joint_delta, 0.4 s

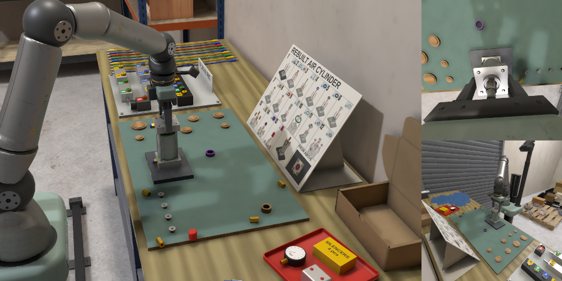R joints -6 18 31 103 -10 61 40, 447 245 1026, 0 0 -100, 1 -100 0, 67. Torso joints 487. Base. Camera 244 -1004 1667, 23 84 -49, 96 -26 -1

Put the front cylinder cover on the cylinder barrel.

R498505498508496488503490
